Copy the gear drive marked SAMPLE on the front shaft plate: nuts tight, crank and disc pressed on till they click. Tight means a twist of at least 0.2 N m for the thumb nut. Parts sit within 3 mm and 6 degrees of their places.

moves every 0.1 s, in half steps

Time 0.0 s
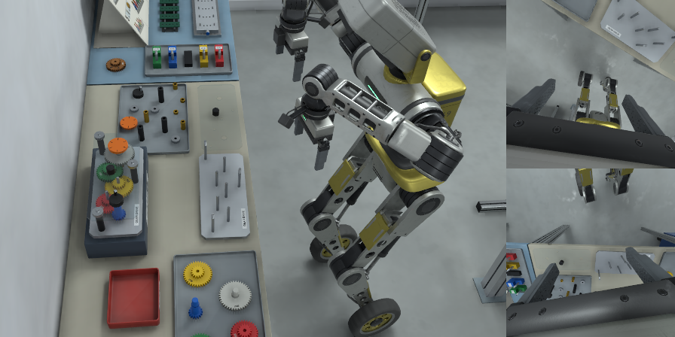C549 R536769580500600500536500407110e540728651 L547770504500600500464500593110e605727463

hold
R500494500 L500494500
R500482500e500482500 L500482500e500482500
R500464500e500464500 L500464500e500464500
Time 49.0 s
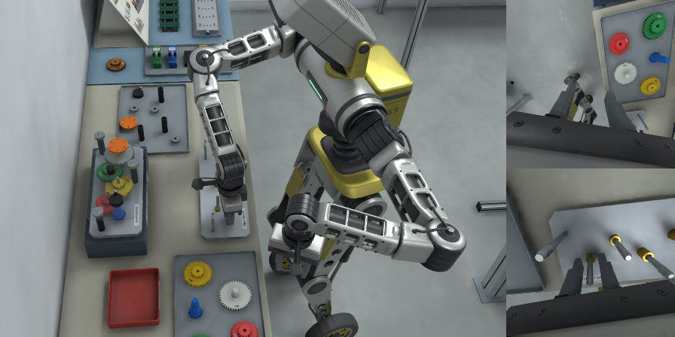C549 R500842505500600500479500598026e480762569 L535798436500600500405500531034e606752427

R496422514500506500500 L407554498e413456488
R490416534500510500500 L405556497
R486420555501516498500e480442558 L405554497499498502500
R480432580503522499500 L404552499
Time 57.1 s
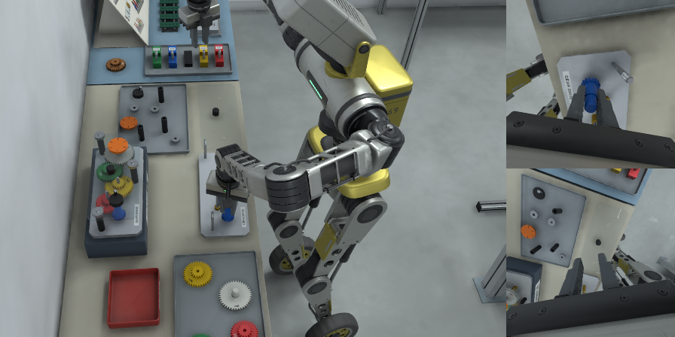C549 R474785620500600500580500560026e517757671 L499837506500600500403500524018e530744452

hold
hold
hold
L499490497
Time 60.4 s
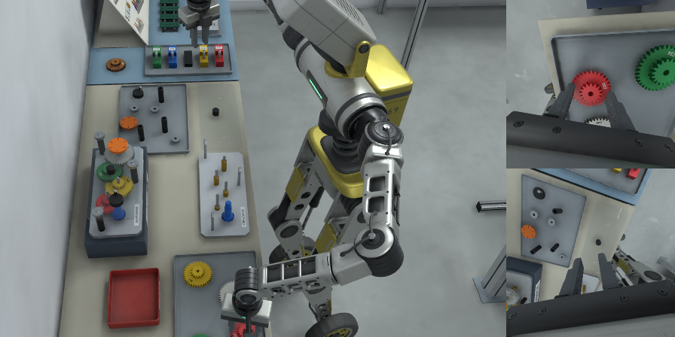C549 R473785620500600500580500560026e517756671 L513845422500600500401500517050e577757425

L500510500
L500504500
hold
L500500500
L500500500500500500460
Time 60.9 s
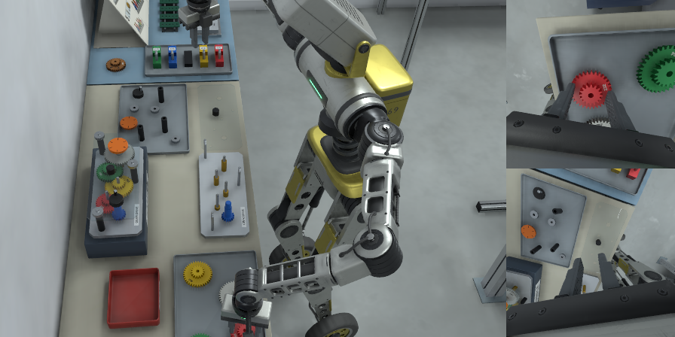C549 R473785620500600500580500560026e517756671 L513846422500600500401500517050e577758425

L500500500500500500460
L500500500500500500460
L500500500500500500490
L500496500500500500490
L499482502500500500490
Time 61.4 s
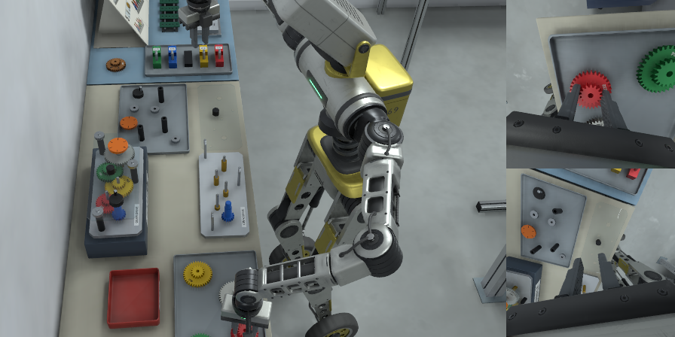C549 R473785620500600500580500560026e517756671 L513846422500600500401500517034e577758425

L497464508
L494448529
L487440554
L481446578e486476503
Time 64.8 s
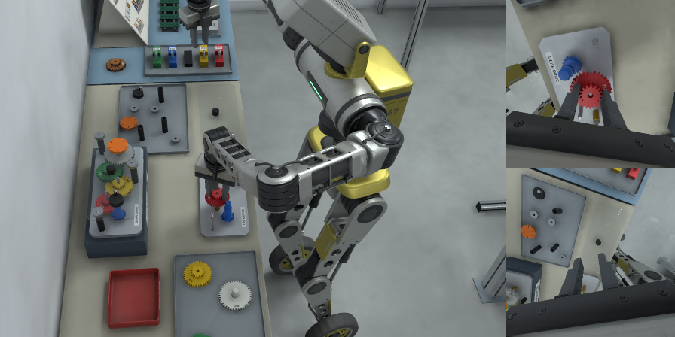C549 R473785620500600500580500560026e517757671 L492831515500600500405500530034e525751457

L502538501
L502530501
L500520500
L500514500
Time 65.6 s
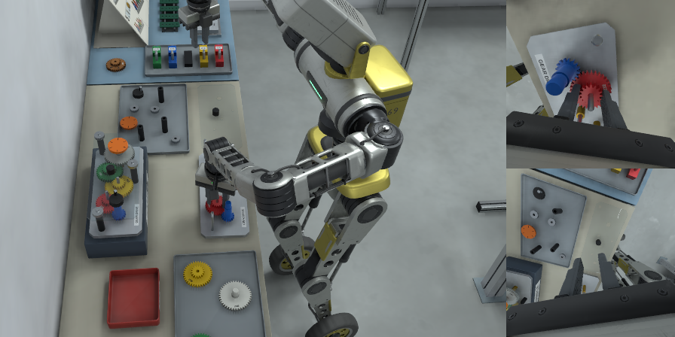C549 R473785620500600500580500560026e517757671 L492841515500600500405500530034e524756458

L500500500500500500510
L500500500500500500509
hold
hold
L500498500
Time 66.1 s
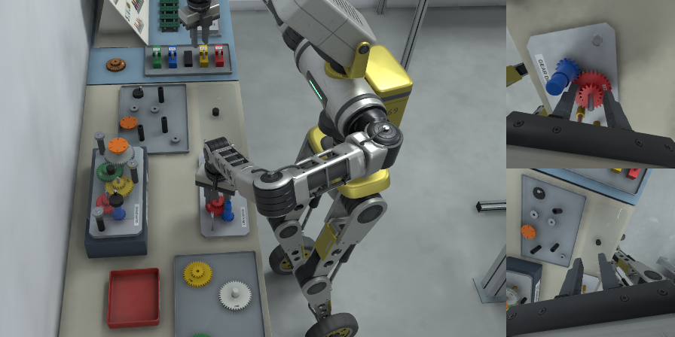C549 R473785620500600500580500560026e517757671 L492841515500600500405500530043e524756458

L500484500
L500470500
L500458500
L501452498
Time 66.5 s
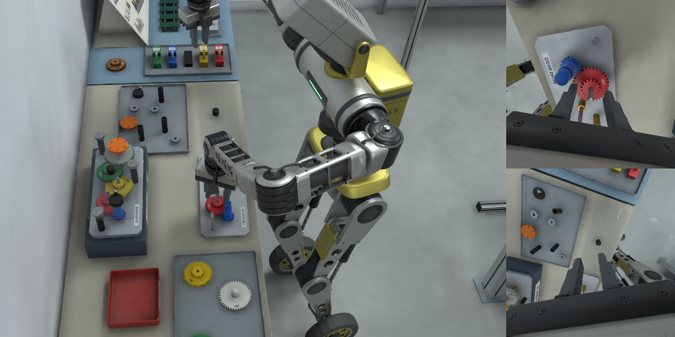C549 R473785620500600500580500560026e517757671 L492834515500600500405500530043e525753457

L499442494e510462492
L497440486e514458490
L491456454e526476469
L486484420e539496454
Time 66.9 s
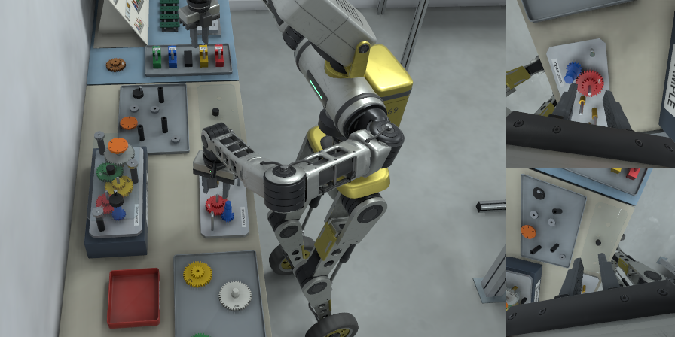C549 R473785620500600499580500560026e517757671 L491824511500600500405500530043e529746454

L482510401e544506450
L480528400
L481536403
L483542404
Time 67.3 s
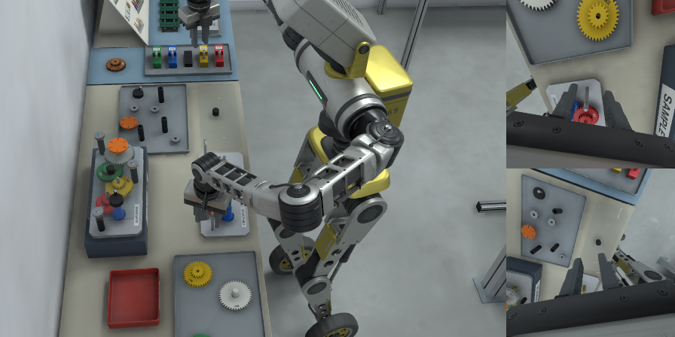C549 R473785620500600499580500560026e517757671 L487828490500600500405500530043e537749444

L483544404
L483542407
L485536415500502500500
L488532426
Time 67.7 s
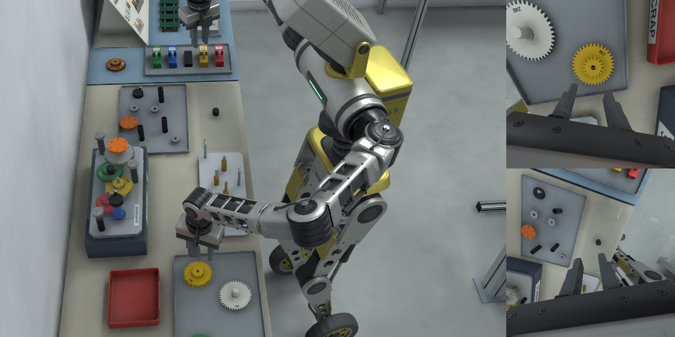C549 R473785620500600500580500560026e517757671 L483838468500600500405500531043e542755439

L489524446
L494516465
L496506483
L499502494
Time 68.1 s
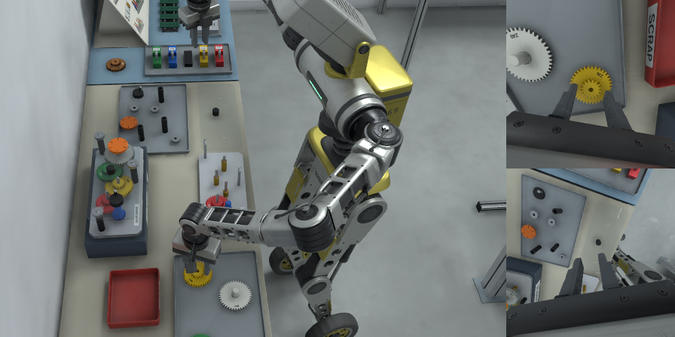C549 R473785620500600500580500560026e517757671 L482841462500600500405500531043e544757438

hold
hold
L500508500500514500507
L501516503500526500500
L501524503500522500500
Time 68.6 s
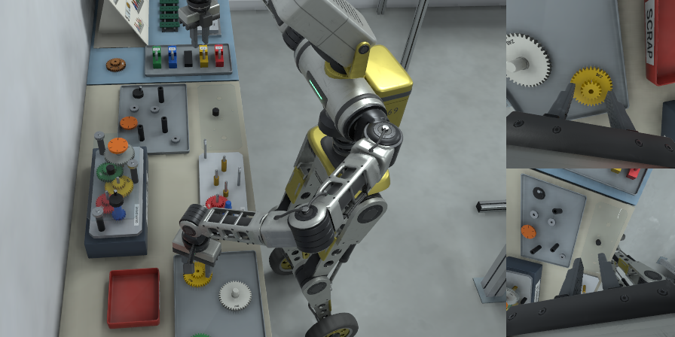C549 R473785620500600500580500560026e517757671 L482842462500600500407500537050e543758439

L499524502499512502500
L500516500
L500504500500502500500
hold
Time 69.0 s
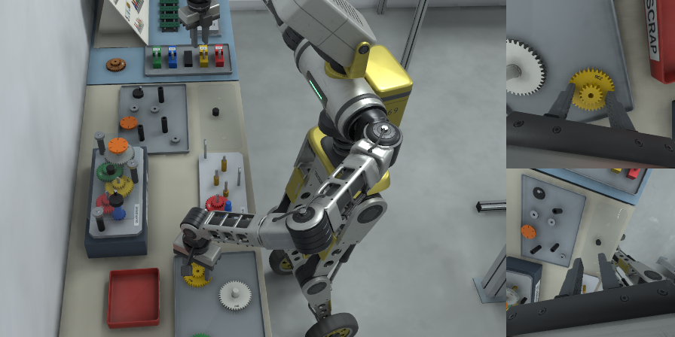C549 R473785620500600500580500560026e517757671 L482846462500600500410500544050e543760439

hold
L500500500500500500460
L500500500500500500460
L500500500500500500466
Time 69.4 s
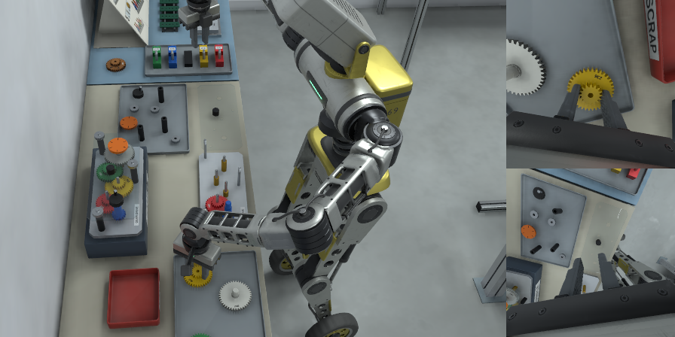C549 R473785620500600500580500560026e517757671 L482846462500600500411500545034e543760439

hold
L500498500
L501484503
L503468511500498500500e502476497
L506450528
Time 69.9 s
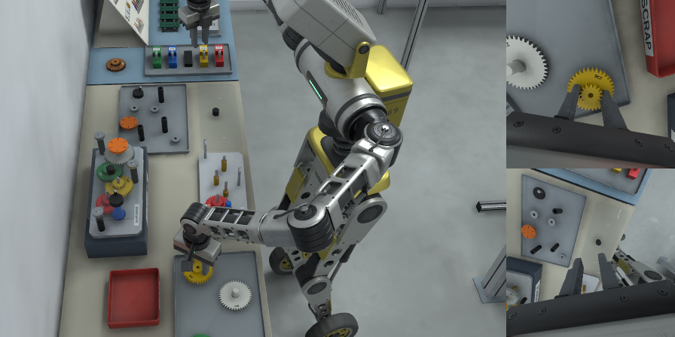C549 R473785620500600500580500560026e517757671 L482841464500600500410500544034e543758439

L510438544500498500500
L513430558500496500500
L517430570
L518436580501496498500
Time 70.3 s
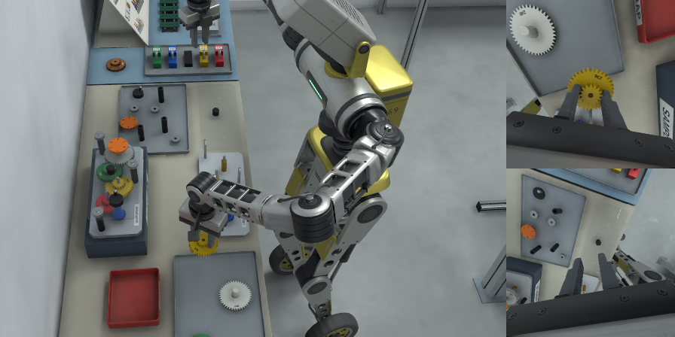C549 R474785620500600500580500560026e517757671 L485827477499600500409500542034e543750439

L519444586501494498500
L522460592500494500500e473468528
L524474598500494500500
L524488600501494498500
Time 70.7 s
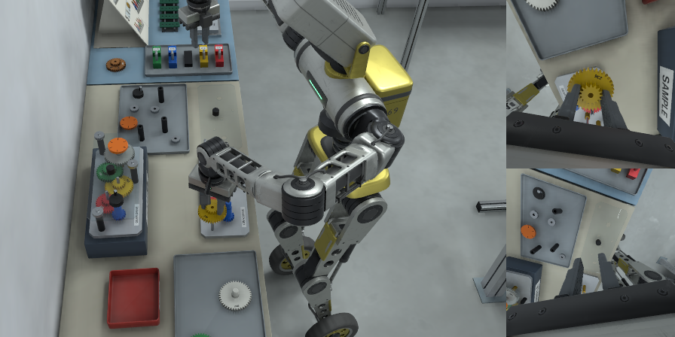C549 R474785620500600500580500560026e517757671 L489819494500600500408500538034e538744445

L523496602501494498500
L523504602500494500500
L524510600502494501500
L522518589502496501500
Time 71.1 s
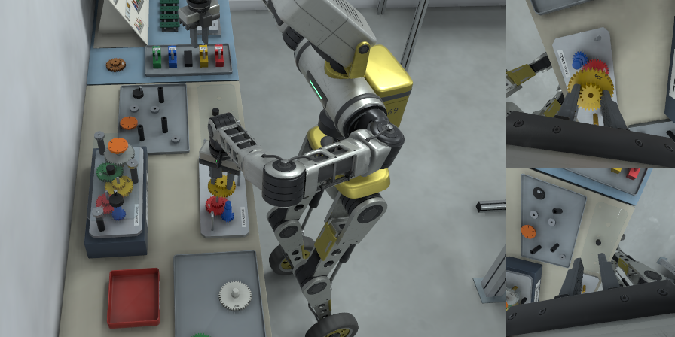C549 R473785620500600500580500560026e517757671 L495820518500600500406500534034e528743456

L516524572500496500500
L511526547
L506524525e486508522
L501514510e495502508
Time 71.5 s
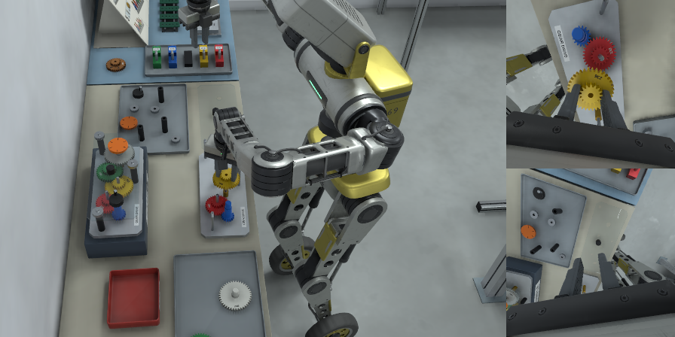C549 R473785620500600500580500560026e517757671 L497826527500600499405500532034e522746464

Le499500502
L500500500
hold
L500500500500498500500
L500506500500496500500
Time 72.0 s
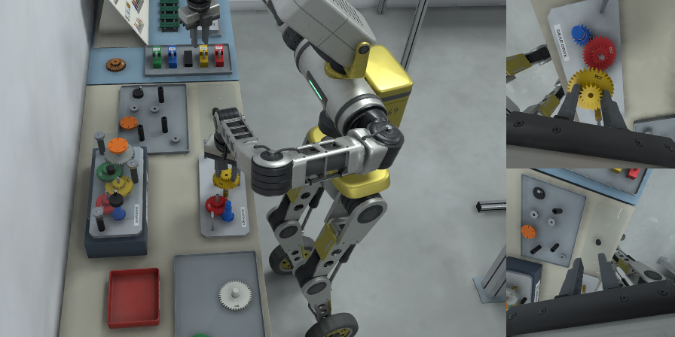C549 R473785620500600500580500560026e517757671 L497826527500600500405500532034e522746464

L500514500500494500500
L500520500
L500524500
L500532500
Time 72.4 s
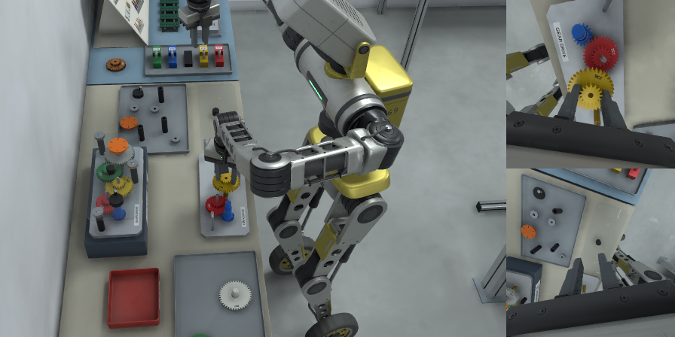C549 R473785620500600500580500560026e517757671 L497830527500600500404500529034e521748465

L500538500
L500532500
L500522500
L500514500
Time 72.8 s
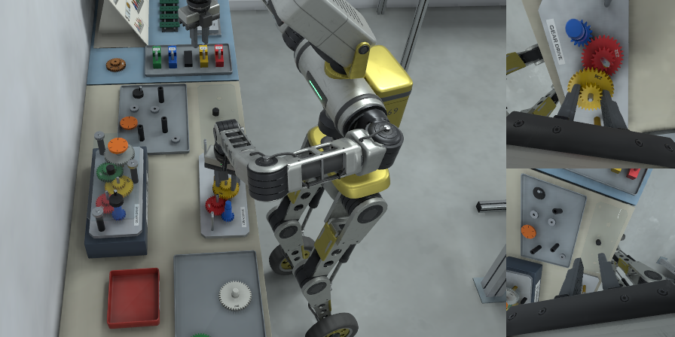C549 R473785620500600500580500560026e517757671 L497836527500600500404500529034e521752465

L500512500
L500508500
hold
hold
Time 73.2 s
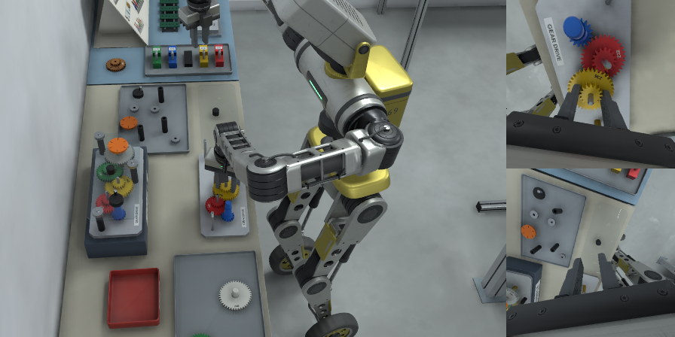C549 R474785620500600500580500560026e517757671 L497838527500600500404500529034e520753466

L500502500500498500520
hold
hold
L500500500
L500490500
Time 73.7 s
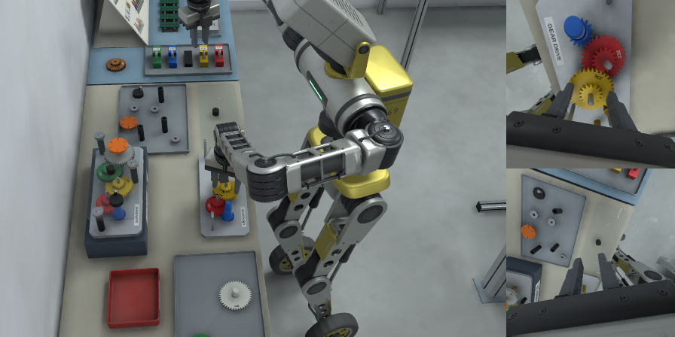C549 R473785620500600500580500560026e517757671 L497838527500600500404500529054e520753466

L501474498
L499452490
L498434480
L496428457
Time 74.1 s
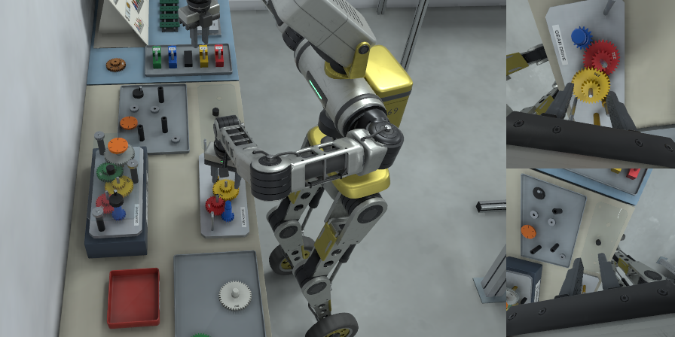C549 R473785620500600500580500560026e517757671 L497829525500600500404500529054e523748463

L493434432e544456445
L493448410
L491468398
L492484393
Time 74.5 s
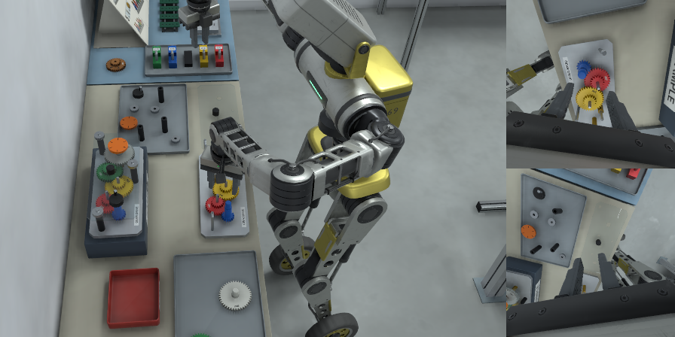C549 R473785620500600499580500560026e517757671 L495818507500600500404500529054e533741450

L490496392
L490506392
L492518393
L492528393e545514467
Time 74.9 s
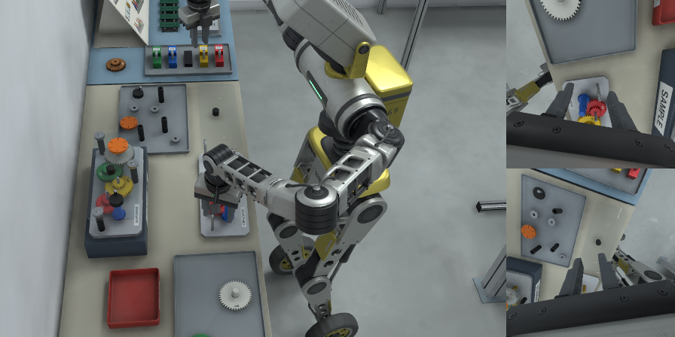C549 R473785620500600499580500560026e517757671 L493819484500600500404500529054e546744438

L491530395
L490530397
L492532396
L492534396
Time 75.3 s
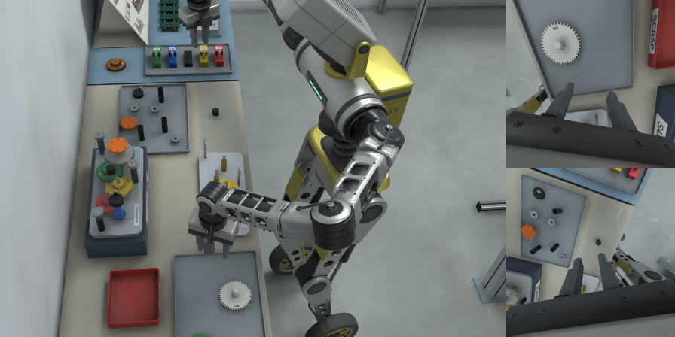C549 R473785620500600499580500560026e517757671 L492824465500600500404500529054e554748433

L491532395
L491532395
L491532398
L491532398
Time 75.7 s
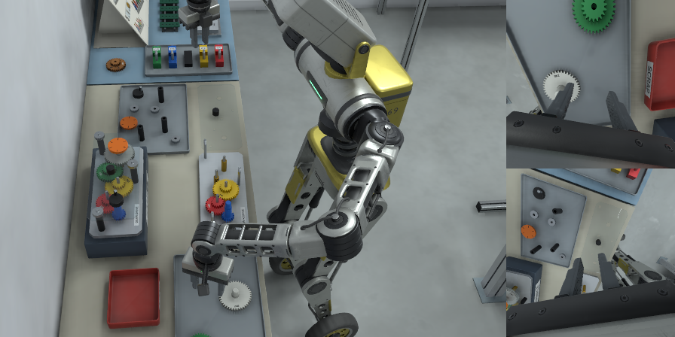C549 R473785620500600500580500560026e517757671 L489832440500600500404500529054e557754431

L491532395e491522504
L491530402e481518507
L492526412
L493520429
